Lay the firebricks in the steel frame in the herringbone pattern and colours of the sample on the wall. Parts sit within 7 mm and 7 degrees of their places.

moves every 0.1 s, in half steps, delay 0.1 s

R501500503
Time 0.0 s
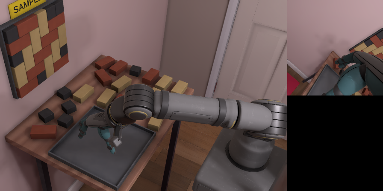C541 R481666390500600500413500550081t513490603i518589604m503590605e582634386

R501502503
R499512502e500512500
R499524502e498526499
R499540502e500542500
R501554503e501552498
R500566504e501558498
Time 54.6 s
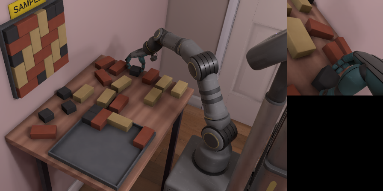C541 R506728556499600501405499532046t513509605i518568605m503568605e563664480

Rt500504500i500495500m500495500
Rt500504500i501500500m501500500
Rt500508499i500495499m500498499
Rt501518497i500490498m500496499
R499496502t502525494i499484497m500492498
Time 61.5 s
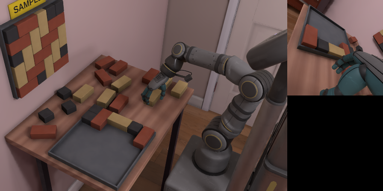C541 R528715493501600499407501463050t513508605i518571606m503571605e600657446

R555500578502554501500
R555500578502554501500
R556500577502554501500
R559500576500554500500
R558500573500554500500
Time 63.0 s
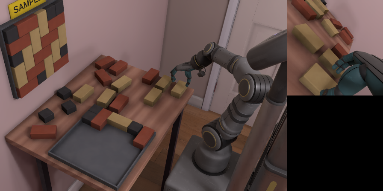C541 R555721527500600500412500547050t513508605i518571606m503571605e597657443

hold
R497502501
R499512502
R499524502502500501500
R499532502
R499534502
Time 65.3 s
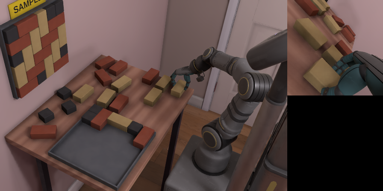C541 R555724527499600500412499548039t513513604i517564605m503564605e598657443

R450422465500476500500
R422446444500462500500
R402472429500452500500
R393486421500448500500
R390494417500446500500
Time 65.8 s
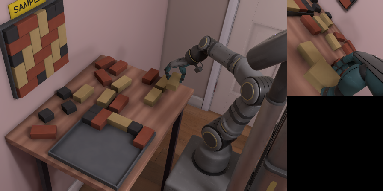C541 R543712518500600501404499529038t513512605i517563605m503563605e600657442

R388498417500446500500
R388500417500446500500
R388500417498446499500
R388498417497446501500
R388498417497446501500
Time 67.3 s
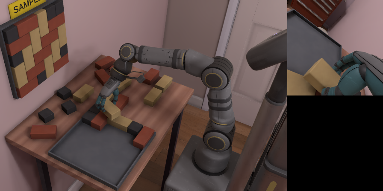C541 R478712469500600500431501428038t511513605i517563605m504564605e563659462

R407518429499454502500
R424528443499464502500
R452526464499478502500t503525494m500490497
hold
R492504494499496502500
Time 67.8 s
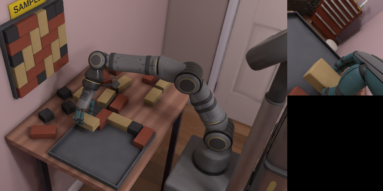C541 R462716457500600500452500412038t511513604i517563605m504564605e547668464

hold
hold
R501498503
R501500503
R503506499502500496500
R503516497505500493500
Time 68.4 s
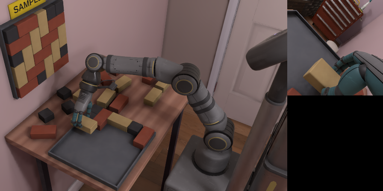C541 R461717457500600500453500412038t512513605i517563605m503564605e547668464

R502526496505500493500
R501536498
R500540500
R500540500
R497532503
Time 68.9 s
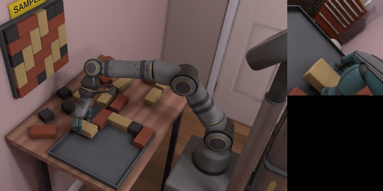C541 R461724456503600502453503412038t512513605i517563605m503564605e546669464

R496522505
R496512505
hold
hold
hold
Rt501513498i500492499m500495499
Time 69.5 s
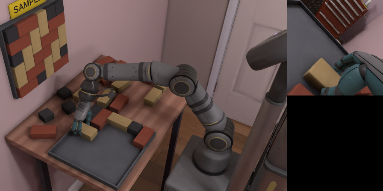C541 R461727457503600502453503412038t512512605i517563605m503564605e545669464

Rt499500500i500500501m500500501
R499498502t500499500i500501500m500501500
Rt500499500i500502500m500502500
Rt500499500i500502500m500502500
Rt500498500i500503500m500503500
Rt500496500i500505500m500505500
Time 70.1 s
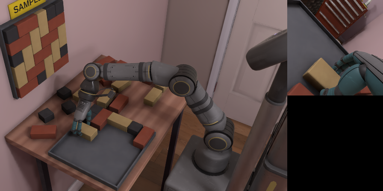C541 R460727457503600502453503412044t512509605i518566606m503566606e545669464

R500500500503500499500t500498500
R503498499514498493500
R503496497528498486500t500501500
R505494498538500482500
R506494502541500481500
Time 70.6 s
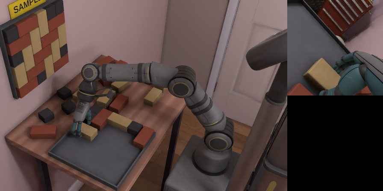C541 R461726457508599513454515412050t512507605i518570606m503570606e543670462

R510496513532500486500
R513498525
R515498531
R514498528
R509498519
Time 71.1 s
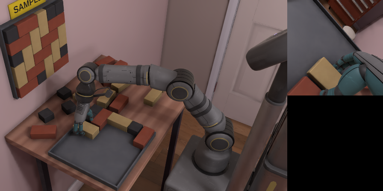C541 R463726461514595527456530416051t512508605i518571606m503571606e543670460

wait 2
Rm500498500
R501500503i500498499m500498499
hold
R502496501
R500478500i500497500m500498500
R499458502
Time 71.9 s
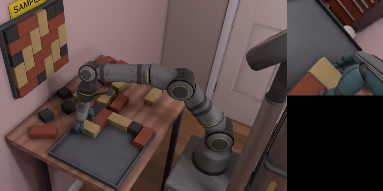C541 R464726462514595527456531416051t512508605i518571605m503571605e543670460

R500444524498504504500m500497500
R505440554499510508500
R510454592496516514500i500500501m500499500
R514472619495520517500i500501500m500501500
R515488637496522520500
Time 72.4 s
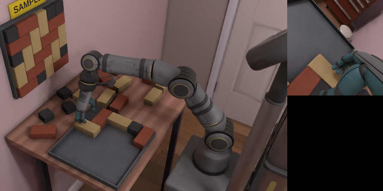C541 R464716470511596525450527418049t512508605i518569605m503569605e546669464

R516496644495524522500i500501500
R518498645497524523500m500501500
R517500647497524523500
R517498647499524523500
R517500647499524522500
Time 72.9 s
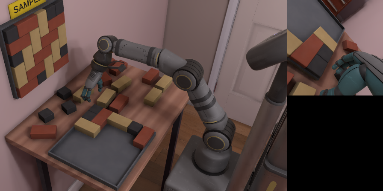C541 R467715498501598521435516426050t512508605i518570605m503570605e550668472

R518500645501524522500
R516502644501524522500
R516506644503524523500
R516512640504524521500
R513526617503520519500
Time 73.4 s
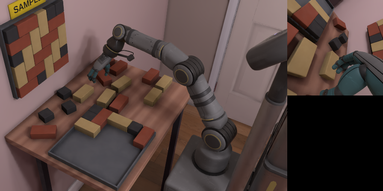C541 R470716526489597522422506438050t512508605i518570605m503570605e551672483

R510534587503516514500
R507530553
hold
hold
hold
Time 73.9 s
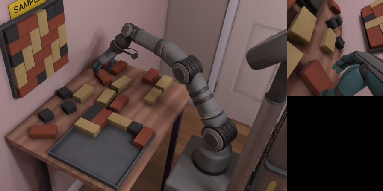C541 R471721540484596524417500445050t512508605i518570605m503570605e552675488

hold
R500500500
hold
hold
hold
R501500498
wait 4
R497512501
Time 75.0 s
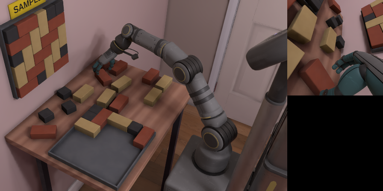C541 R471721540484596525416500445050t512508605i518570605m503570605e552675488

R496526500
R496536500
R497538501
R500528500
hold
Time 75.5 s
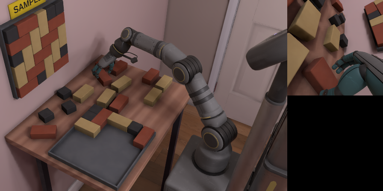C541 R471727540484596525416500445050t512508605i518570605m503570605e551676488

hold
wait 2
R499502502t500502500i500498500m500497500
R499504502t500505500i500495500m500495500
hold
Rt500504500i500495500m500495500
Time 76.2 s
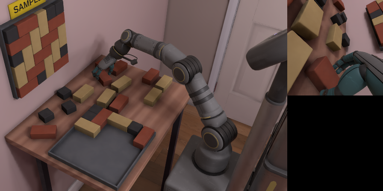C541 R471728540484596525416500445047t512509605i518569605m503568605e551676488

Rt500504500i500495500m500498500
Ri500497500m500499500
R502500501t501513498i500492499m500497499
R502496501t502522495i499487497m500493498
R502476501t502524494i499484496m500492498
R501450498t502525494i499482496m500490498
R502422490500502500500i500482496
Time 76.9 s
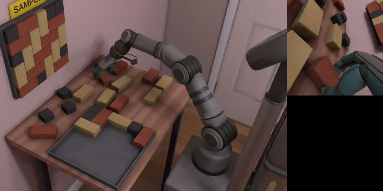C541 R471726540484596524416500445038t513514604i517565605m503565605e551676488

R504408476500508500500
R509420443500520500500i500483496
R516442409500532500500
R519466380500542500500
R524484364500548500500
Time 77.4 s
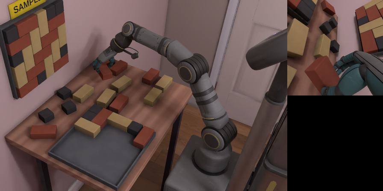C541 R472713528488596527409501457038t513513605i518564605m503564605e558665476

R525494356500550500500
R525498356500552500500
R525498356499552502500
R523498355499552502500
R523498355497550501500
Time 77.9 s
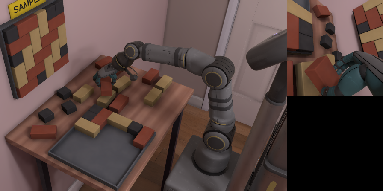C541 R478712500498595530400501491038t513513605i518564605m503564605e574656458

R523496355497552501500
R523496357498552499500
R522496359500554500500
R521500361501554503500
R521506365501552503500
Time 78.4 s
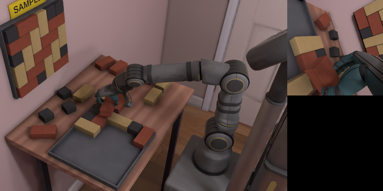C541 R482712472509596528403502525038t513513605i518564605m503564605e582655453

R517518385501544503500
R515528411499536502500
R509526445
hold
hold
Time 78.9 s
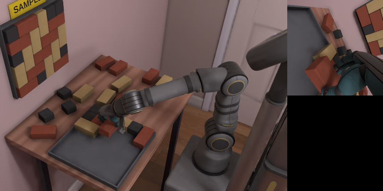C541 R485717455514596526411501546038t513513605i518564605m503564605e578655452

hold
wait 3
Rt501525493
hold
R500498504
hold
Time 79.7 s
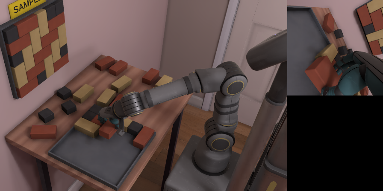C541 R485717454514596525411501546038t513513604i518564605m503564605e578655452

hold
hold
hold
R502512501502500501500
R504526502504498502500
R504542502
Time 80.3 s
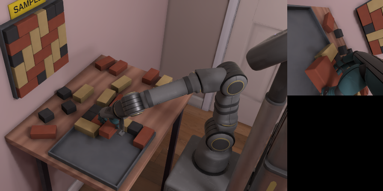C541 R486719455514596526411500546038t513513604i518564605m503564605e578655452

R503550503
R502546505
R503534508
R504520506
hold
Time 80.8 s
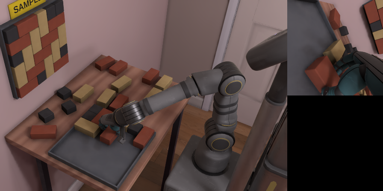C541 R486727455513595527411499546038t513513604i518564605m503564605e576655452

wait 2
Rt500519496i499487497m501493498
Rt500507499i500496499m500497499
R499498502t500499500i500501500m500501500
Rt500499500i500501500
R499498502502500501500t500498500i500502500m500502500
Rt500498500i500502500m500502500
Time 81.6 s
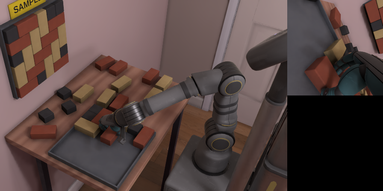C541 R486727456513595527411499546043t512511604i518566605m503566605e576655452

Rt500495500i500505500m500505500
R501500503499500502500t500496500i500504500m500504500
R503498503496498514500t500498500m500502500
R505496504493498527500
R507494503490496539500t500501500
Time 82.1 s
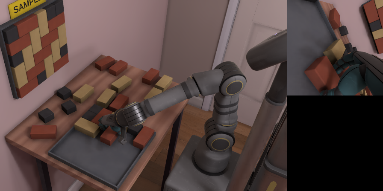C541 R486727456507596527411494545051t512507604i518570605m503570605e579655451

R507494503487496545500
R507494503486496548500
R505496504486496546500
R497498507490496539500
R486498511492496529500
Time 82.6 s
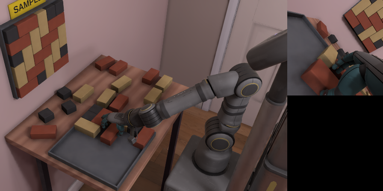C541 R486726456477596519415471544050t512508604i518571605m503570605e591655450

R476500516
R470500520t501502500
R471500518
R477500514
Rt501503500
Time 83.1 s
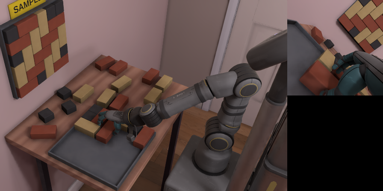C541 R481726459470594516417466544051t513507604i518571605m503570605e588655450

R493500506
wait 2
Rt500503501
hold
R499496502
R502478501t500503500
R507458503
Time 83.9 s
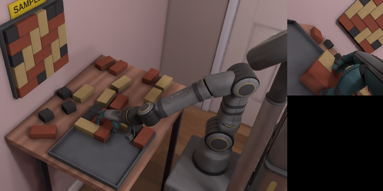C541 R481725459470594516417466544050t513508605i518571605m503570605e588655450

R519442526497500497500
R533440554497500492500
R550456585492500488500t500500499
R563474606491500485500t500498500
R572488621490500483500e559512534
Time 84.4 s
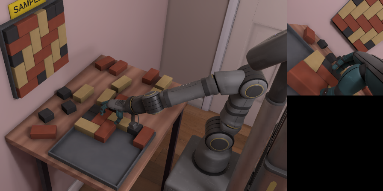C541 R486716467474596514416471545047t513510605i518571605m503570605e598656451

R577496625491500481500e553514543
R582500623489500480500
R587502621489502480500
R596502616489502480500
R603502610491502481500
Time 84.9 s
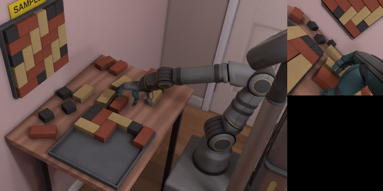C541 R500715488485598508413483547050t513508605i518571605m503570605e607659458

R609508602491500481500
R609514591493500482500e553530523
R592528575494500484500e540524518
R569538558495502487500e525516513
R539534536
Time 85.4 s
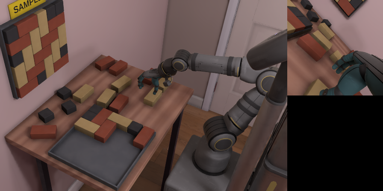C541 R521717507496600502412496548050t513508605i518571605m503570605e617664463

R518522519
hold
hold
hold
hold
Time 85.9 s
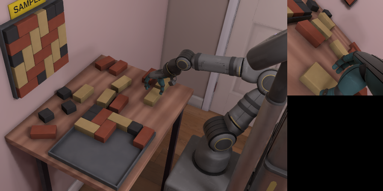C541 R526721512500600500413500549050t513508605i518571605m503570605e619665464

R497512501500498500500
R497524501
R497534501
R499536502500498500500
R499526502
hold
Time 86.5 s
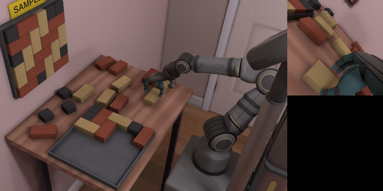C541 R526726512500600500412500548050t513508605i518571605m503570605e618664464

hold
hold
hold
R499504502t500502500i500497500m500497500
R499506502t500504500i500495500m500495500
Ri500495500m500495500
